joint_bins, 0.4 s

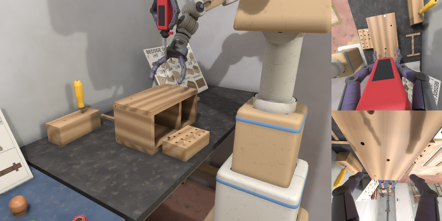R joints 71 11 -103 80 -34 1 -26, 377 58 205, 0 64 -77, -100 1 1, 110, tips 0 -63 146, 0 63 147. L joints 119 -2 -112 91 -68 28 -6, 377 66 392, 2 2 -100, 99 -14 2, 34, tips 0 23 144, 0 -28 145. Torso joints 678. Base. Camera -139 829 430, 52 -78 -36, -83 -56 0

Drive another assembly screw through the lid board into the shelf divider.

128 129 128 129 128 128 128 222 128 128 128 128 128 128 127 128 128 129 128 127 129 40 128 128 128 128 128 128 128 128 128 128
